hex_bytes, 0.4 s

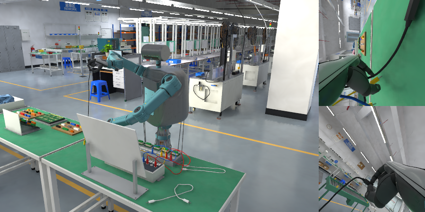R -488 261 1761, -74 58 -34, -52 -82 -25, 1, tips 18 35 107, 19 56 108, 6 45 63. L -505 802 1754, -56 74 -37, 60 6 -80, 14, tips 15 -26 124, 15 -67 126, 6 -44 74. Base. Camera 832, 0 28 96, 100 -1 0

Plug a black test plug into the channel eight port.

800800800800800800FEC8008008008008008008008008007E380185F800800800D92800800800800800800800800800800800800
